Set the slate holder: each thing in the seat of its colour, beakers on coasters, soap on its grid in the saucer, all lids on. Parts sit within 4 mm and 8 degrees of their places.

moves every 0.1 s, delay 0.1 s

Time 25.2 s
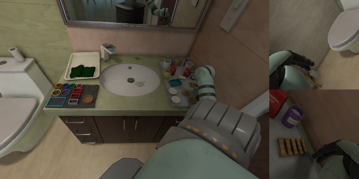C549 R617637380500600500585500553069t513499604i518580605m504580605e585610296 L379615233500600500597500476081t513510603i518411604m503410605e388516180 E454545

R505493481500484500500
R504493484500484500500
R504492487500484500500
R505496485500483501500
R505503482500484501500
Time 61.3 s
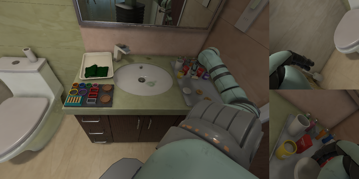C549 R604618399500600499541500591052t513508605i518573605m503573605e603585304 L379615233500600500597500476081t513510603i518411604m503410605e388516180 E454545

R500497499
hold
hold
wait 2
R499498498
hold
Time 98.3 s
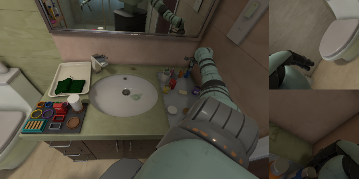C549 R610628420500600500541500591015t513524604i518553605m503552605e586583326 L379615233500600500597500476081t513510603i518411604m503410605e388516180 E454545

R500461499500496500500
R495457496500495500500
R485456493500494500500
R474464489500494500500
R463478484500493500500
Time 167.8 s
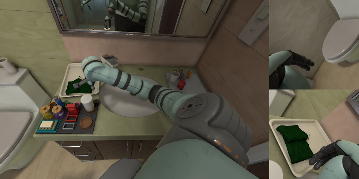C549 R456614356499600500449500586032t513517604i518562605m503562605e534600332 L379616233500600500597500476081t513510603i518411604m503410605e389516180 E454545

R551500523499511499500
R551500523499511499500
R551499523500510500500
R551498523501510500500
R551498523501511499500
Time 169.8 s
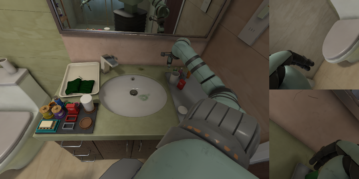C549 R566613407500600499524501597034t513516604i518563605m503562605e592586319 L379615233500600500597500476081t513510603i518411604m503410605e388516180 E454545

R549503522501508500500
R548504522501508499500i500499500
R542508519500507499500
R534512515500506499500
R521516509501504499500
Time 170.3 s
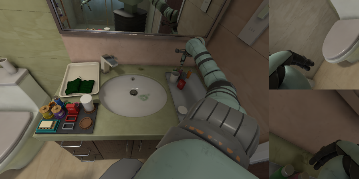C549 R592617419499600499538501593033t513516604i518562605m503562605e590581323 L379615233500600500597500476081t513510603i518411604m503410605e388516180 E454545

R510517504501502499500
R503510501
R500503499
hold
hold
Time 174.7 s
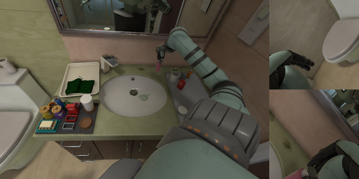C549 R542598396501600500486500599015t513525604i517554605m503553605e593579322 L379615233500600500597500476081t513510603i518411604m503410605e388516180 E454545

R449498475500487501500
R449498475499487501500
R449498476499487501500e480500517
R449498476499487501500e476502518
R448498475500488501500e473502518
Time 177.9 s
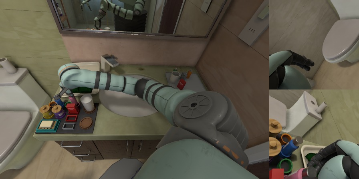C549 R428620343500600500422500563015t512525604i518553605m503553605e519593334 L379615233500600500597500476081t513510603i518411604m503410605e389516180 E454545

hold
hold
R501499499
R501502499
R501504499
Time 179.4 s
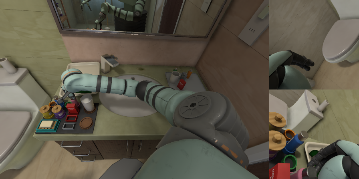C549 R428626343500600500422500563015t512525604i518553605m503553605e520595333 L379615233500600500597500476081t513510603i518411604m503410605e389516180 E454545

R501502500
hold
hold
R501498500t501507498i500495498m501498499
Rt500503500i500498500m500499500
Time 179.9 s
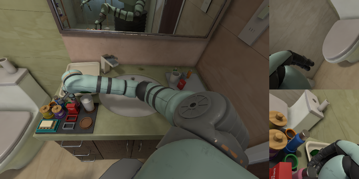C549 R428627343500600500422500563015t512525604i518553605m503553605e520595333 L379615233500600500597500476081t513510603i518411604m503410605e389516180 E454545

Rt500499500i500501500m500501500
Rt500499500i500501500
R501498499t500498500i500502500m500502500
R501496499t500498500i500503500m500503500
R501487500t500497500i500503500m500504500
R503479501t500498500i500502500
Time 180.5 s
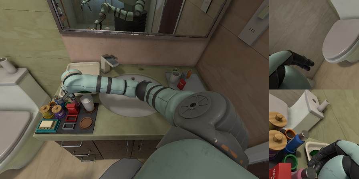C549 R428626343500600500422500563021t512522604i518556605m503555605e520595333 L379615233500600500597500476081t513510603i518411604m503410605e389516180 E454545

R513475504500501500500t500493500i500507500m500508500
R525475508500503500500t501488500i500512500m500513500
R537481513500504500500t501488500i500512500m500512500
R546488517500505500500
R551493519500506500500t500496500
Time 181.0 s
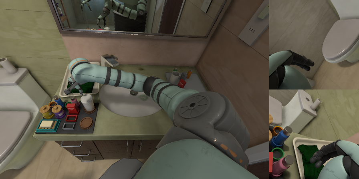C549 R440615348499600501425499566046t513510604i518569605m503569605e528592337 L380615233500600500597500476081t513510603i518411604m503410605e389516180 E454545

R553496520500506500500
R552498520500507499500
R552499519499507499500
R552500519499507499500
R552500519500507500500
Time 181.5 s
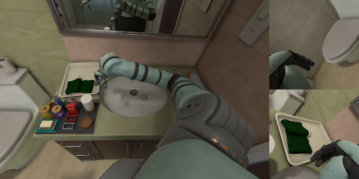C549 R468614359499600500434499575050t513508604i518570605m503571605e554589339 L379615233500600500597500476081t513510603i518411604m503410605e389516180 E454545

R552500519500507500500e545488489
R551500519500507499500
R551500519500507499500
R551500518500507499500
R551500518501508499500
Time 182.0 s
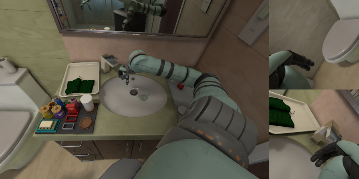C549 R496614370499600500445500583050t513508604i518570605m503571605e579580333 L379615233500600500597500476081t513510603i518411604m503410605e389516180 E454545

R550500519501508500500e531489479
R550500519500508500500e527492478
R551500518500508499500e523494479
R551500518500507499500
R551501519500507499500
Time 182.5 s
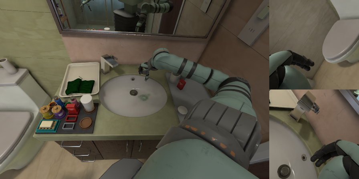C549 R524615380499600500457500590050t513508604i518570605m503571605e597574321 L379615233500600500597500476081t513510603i518411604m503410605e388516180 E454545

R551500519500508499500
R551500518500508499500
R551500518500508500500
R551500519501507499500
R550500519501507499500
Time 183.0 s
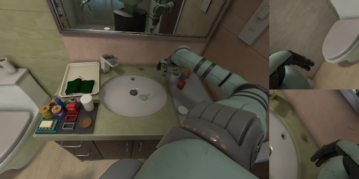C549 R552615391499600500470500595050t513508604i518570605m503571605e605572311 L379615233500600500597500476081t513510603i518411604m503410605e388516180 E454545

R550501518500507500500
R551501518500507499500e500504497
R551501518500507499500
R550503518500506500500
R548506518500506500500
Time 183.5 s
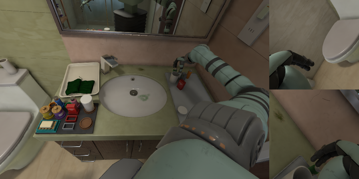C549 R580617402499600500482500598050t513508604i518570605m503571605e606573309 L379616234500600500597500476081t513510603i518411604m503410605e388516180 E454545

R542509515500505499500
R534513512501504499500
R521517507501503499500
R509518503500502499500
R503511500
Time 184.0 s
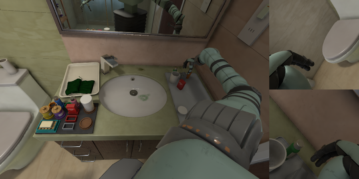C549 R599624409499600500490500599050t513508604i518570605m503571605e602576313 L379616234500600500597500476081t513510603i518411604m503410605e388516180 E454545

hold
hold
hold
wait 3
R499498498
hold
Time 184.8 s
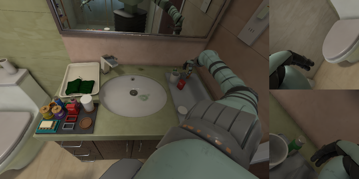C549 R599626409500600500490500599050t513508604i518570605m503571605e601577313 L379616234500600500597500476081t513510603i518411604m503410605e388516180 E454545

hold
R500498499
hold
R500501499
R500507500500501500500
R500510500500502500500
R500510499
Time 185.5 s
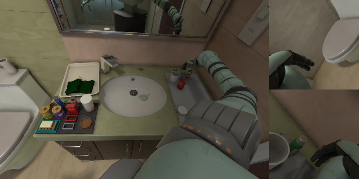C549 R599628409500600500491500600050t513508604i518570605m503571605e600578314 L379616234500600500597500476081t513510603i518411604m503410605e388516180 E454545

R500508498t500506500i500494500m500494500
R500503499i500489500m500489500
R500500499t500506500i500493500
Rt500505500i500495500m500495500
Rt500502500i499500500m500501500
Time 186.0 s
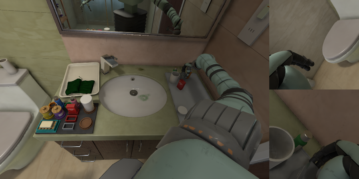C549 R599632409500600500492500600038t513512604i518563605m503562605e599580314 L379616234500600500597500476081t513510603i518411604m503410605e388516180 E454545

Rt500506500i500497500m501500500
Rt500507499m501499499
Rt500507499i500495499m500496499
Rt500507499i500495499
hold
Rt501507499
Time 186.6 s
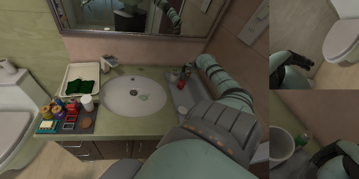C549 R599632409500600500492500600036t512513604i518562605m503562605e599580314 L379616234500600500597500476081t513510603i518411604m503410605e388516180 E454545

R500491499501499500500
R500478499
R500465498500497500500
R500456498500494500500
R495451497500492500500
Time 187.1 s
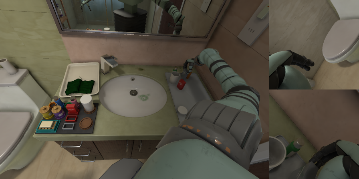C549 R599622409500600500488500599036t513513604i518562605m503562605e601577313 L379616234500600500597500476081t513510603i518411604m503410605e388516180 E454545

R486451494500492500500
R474460489500491500500
R461475485500490501500
R452488482500490501500
R450495479499490500500
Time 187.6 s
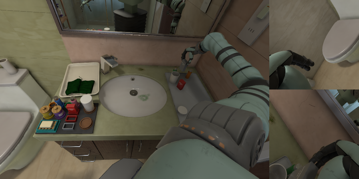C549 R585602405500600501471499596036t513513604i518562605m503562605e606567312 L379616234500600500597500476081t513510603i518411604m503410605e388516181 E454545

R449498478499490500500
R449498478500490501500
R449498478500489501500
R450498477500489501500
R450498476500489501500e495500508
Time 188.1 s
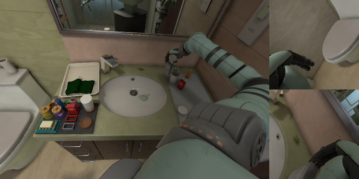C549 R557602393501600501453500588036t513513604i518562605m503562605e607565311 L379616234500600500597500476081t513510603i518411604m503410605e388516181 E454545

R450498476499488501500e493499511
R450498476499488501500
R450497475500488501500
R451498474500488501500
R451498473500488501500
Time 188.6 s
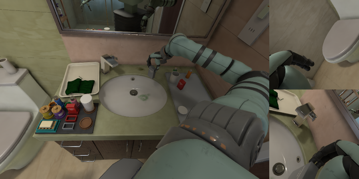C549 R530601380501600501435500576036t513513604i518562605m503562605e603562316 L379615233500600500597500476081t513510603i518411604m503410605e388516180 E454545

R452497473500488501500
R452497473499488501500e481489522
R452498472499488501500
R453497472500489501500
R453497471500489501500e472502524
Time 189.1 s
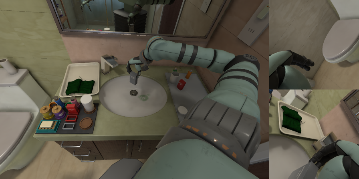C549 R504601366501600500420501560036t513513604i518562605m503562605e594556328 L379616234500600500597500476081t513510603i518411604m503410605e388516181 E454545

R453497470500488501500e469519523
R453497469499488502500
R453497469499488501500
R454497468500488501500
R454497468500489501500
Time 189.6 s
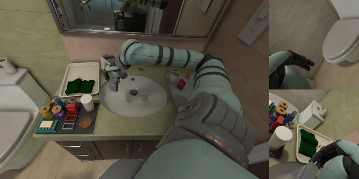C549 R479600350501600500409501541036t513513604i518562605m503562605e576563340 L379615233500600500597500476081t513510603i518411604m503410605e388516180 E454545

R455497467500489501500
R456497467500489501500e449521508
R457498466500489501500e448519504
R458499466500490501500e449515501
R459502466500490501500e450513497
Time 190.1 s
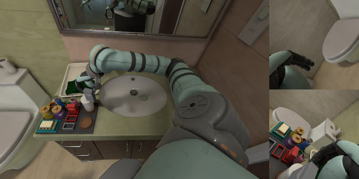C549 R454600332500600501402500521036t513513604i518562605m503562605e549574346 L379615233500600500597500476081t513510603i518411604m503410605e389516180 E454545

R459507466500490501500e452514493
R462514468500491500500e457517488
R466523470499491500500e464522484
R474530476499492501500
R483534485500493501500t499507499
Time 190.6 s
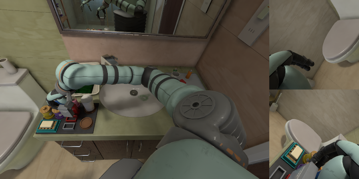C549 R433609315501600500400501503036t513513604i518562605m503562605e524582342 L379616233500600500597500476081t513510603i518411604m503410605e389516180 E454545

R492532492500495501500
R498527497500497501500
R501518499
hold
R501500500
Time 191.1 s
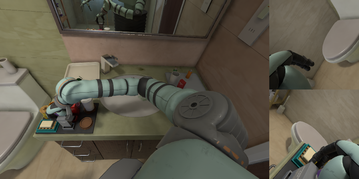C549 R429623311500600500400500496036t512513604i518562605m503562605e521592336 L379615233500600500597500476081t513510603i518411604m503410605e389516180 E454545

hold
hold
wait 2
R503499501
Rt501507500
hold
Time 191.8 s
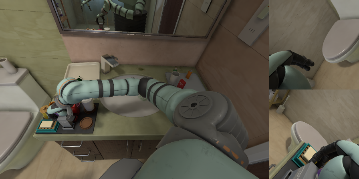C549 R429623312500600500400500497036t512513604i518562605m503562605e521592336 L379615233500600500597500476081t513510603i518411604m503410605e389516180 E454545

R501498500
hold
hold
R500501500
R500503500499500499500
R500504499499500498500
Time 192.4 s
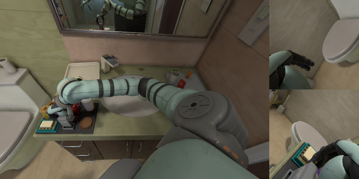C549 R429623312500600500400500497036t513513605i518562605m503562605e522592336 L379615233500600500597500476081t513510603i518411604m503410605e389516180 E454545

R500504499
R501503500
R501503500
R501504500
R501504499
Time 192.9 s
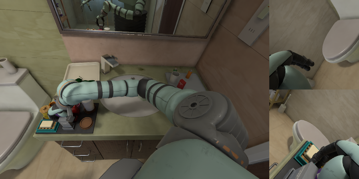C549 R429626312502600499400502497036t513513605i518562605m503562605e521593335 L379615233500600500597500476081t513510603i518411604m503410605e389516180 E454545

R501503499
R501503500
R502504500
R502504499
R501503499
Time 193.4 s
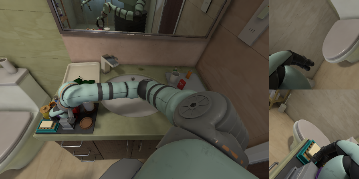C549 R429629312502600499400502497036t513513605i518562605m503562605e522594334 L379615233500600500597500476081t513510603i518411604m503410605e389516180 E454545

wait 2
Rt501505500i500497500m500498500
R501499500t500501500i500499500m500499500
R501498500t500499500i500501500m500501500
Rt500499500i500502500m500502500
R501498500t500498500i500502500m500503500
R501497500t500497500i500503500m500503500
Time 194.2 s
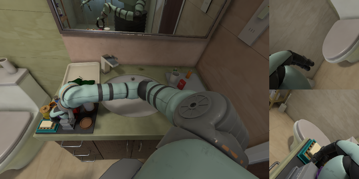C549 R429630312502600499400502497039t513511605i518563605m503563605e522595334 L379615233500600500597500476081t513510603i518411604m503410605e389516180 E454545

R501491500t500496500i500506500m500506500
R501485500t500498500
R501479499
R501477499
R501484500
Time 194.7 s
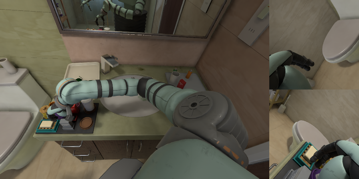C549 R429623312502600500400502497048t512508605i518569605m503570605e521592336 L379615233500600500597500476081t513510603i518411604m503410605e389516180 E454545

Rt500501500
hold
hold
Re499510493
Re498524482
